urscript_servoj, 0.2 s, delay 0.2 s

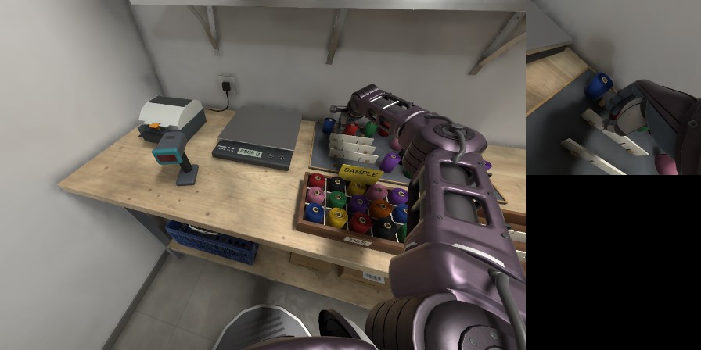R joints 94 53 -102 49 74 -49 36, 637 -492 71, 7 -5 -100, 85 -51 9, 15, tips 13 25 104, 20 53 105, 5 54 105, -8 34 56, -17 33 50. Torso joints 639. Base. Camera 128 -25 460, 66 -18 -73, -27 -96 0
servoj([1.6404, 0.9310, -1.7723, 0.8555, 1.2929, -0.8508, 0.6230])
rq_move(206)
set_thumb([0.013, 0.025, 0.104])
set_index([0.020, 0.053, 0.105])
set_middle([0.005, 0.054, 0.105])
set_ring([-0.008, 0.034, 0.056])
set_little([-0.017, 0.033, 0.050])
set_torso([0.639])
set_base([0.000, 0.000, 0.0000])

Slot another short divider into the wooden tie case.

servoj([1.5980, 0.9276, -1.8253, 0.8506, 1.3110, -0.7632, 0.6507])
set_little([-0.018, 0.033, 0.049])
set_torso([0.640])
set_base([0.000, 0.000, 0.0005])
